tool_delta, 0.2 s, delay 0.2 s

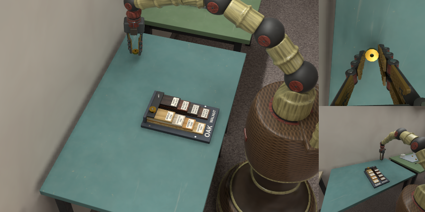R -129 1429 1596, -2 100 1, 100 2 -2, 28. Base. Camera 1487, -1 76 65, 100 1 0

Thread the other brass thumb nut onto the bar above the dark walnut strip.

R392542474499498452472
